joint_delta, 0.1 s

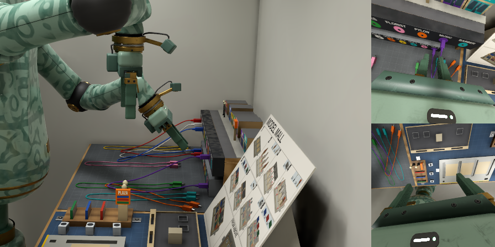R joints 114 49 -98 133 -108 104 -131, 325 -178 299, 0 0 -100, 0 -100 0, 110. L joints 40 27 -55 115 47 -102 82, 500 100 138, 64 -11 -76, -16 -99 0, 22. Torso joints 415. Base. Camera 222 -1349 539, 19 96 -23, 98 -18 3

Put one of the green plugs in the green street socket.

R500501500500500500499500 L457581510543487564468500 B500500500
